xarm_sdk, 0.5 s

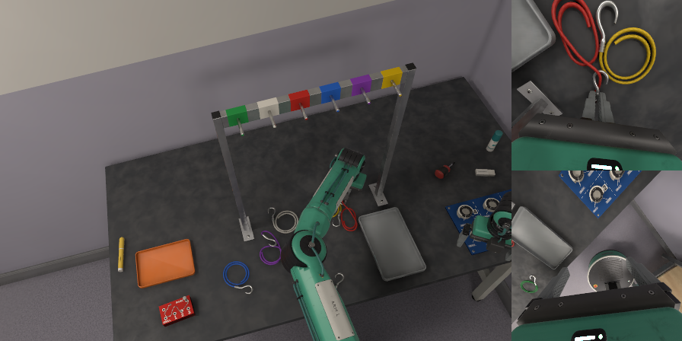R 573 74 225, 0 0 -100, 0 -100 0, 110. L 756 484 19, 8 2 -100, 6 100 2, 7. Camera -51 358 1365, 48 28 -83, 37 -92 -10
right.set_servo_cartesian([573.1, 73.7, 224.7, 179.9, 0.1, -0.1])
right.set_gripper_position(850)
left.set_servo_cartesian([756.1, 483.8, 18.9, 178.6, 4.7, 176.6])
left.set_gripper_position(54)

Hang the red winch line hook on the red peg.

right.set_servo_cartesian([573.3, 73.8, 224.5, 180.0, 0.1, -0.1])
left.set_servo_cartesian([750.1, 479.1, 65.1, 175.1, 7.2, 169.4])
left.set_gripper_position(1)
